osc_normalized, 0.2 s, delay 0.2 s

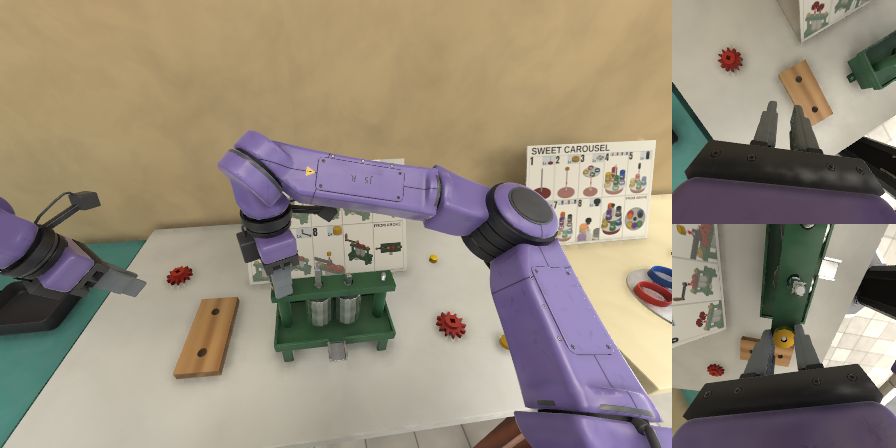R 447 -34 188, 0 0 -100, -99 -15 0, 30. L 534 214 181, 27 -37 -89, -80 -60 1, 22. Base. Camera 133 -28 539, 75 -26 -60, -33 -95 0

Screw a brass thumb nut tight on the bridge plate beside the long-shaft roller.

[0.000, 0.000, 0.000, 0.000, 0.000, 0.000, 1.00, 0.000, 0.000, 0.000, 0.000, 0.000, 0.000, 0.54, 0.000, 0.000, 0.000]
